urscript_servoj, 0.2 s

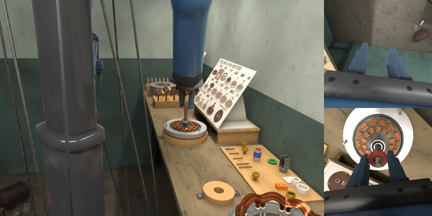R joints -30 24 75 -1 -99 30, 533 36 151, 0 0 -100, 0 100 0, 38. L joints 45 -7 125 1 -103 -2, 347 459 216, 19 18 -97, -67 74 1, 40. Torso joints 845. Base. Camera -447 -541 515, 76 56 -32, 60 -80 2
servoj([-0.5259, 0.4225, 1.3124, -0.0095, -1.7205, 0.5213]) # right
rq_move(153) # right
servoj([0.7795, -0.1208, 2.1875, 0.0157, -1.7963, -0.0331]) # left
rq_move(147) # left
set_torso([0.845])
set_base([0.000, 0.000, 0.0000])

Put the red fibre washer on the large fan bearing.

servoj([-0.5246, 0.4212, 1.2798, -0.0094, -1.6871, 0.5203]) # right
rq_move(169) # right
set_base([0.000, 0.000, -0.0001])
